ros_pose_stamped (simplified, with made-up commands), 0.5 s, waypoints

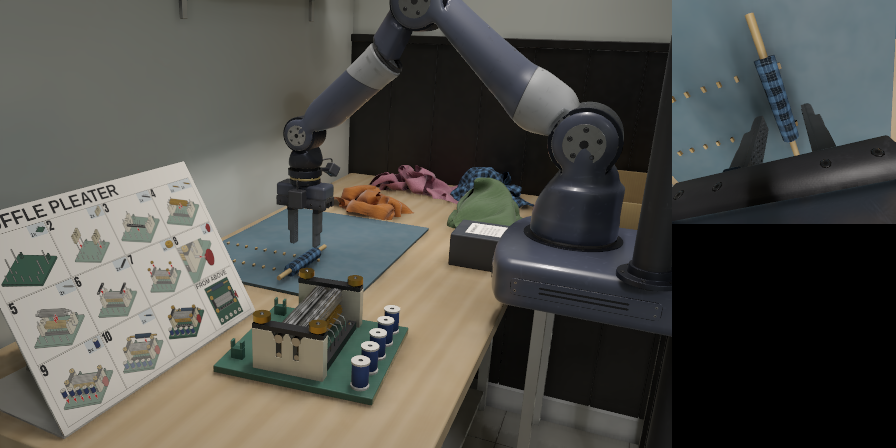R 583 11 74, -1 0 -100, -100 -1 1, 42. Base. Camera 5 1119 510, 40 -87 -31, -91 -42 2
pose: {position: {x: 0.5826, y: 0.0112, z: 0.0742}, orientation: {x: 0.709, y: -0.705, z: -0.005, w: 0.002}}
gripper: {position: 0.0415}
base: {forward: 0.0000, left: 0.0000, turn_left: 0.000}

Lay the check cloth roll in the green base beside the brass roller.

pose: {position: {x: 0.5885, y: 0.0085, z: 0.0589}, orientation: {x: 0.707, y: -0.707, z: 0.000, w: -0.002}}
base: {forward: 0.0000, left: -0.0002, turn_left: -0.001}
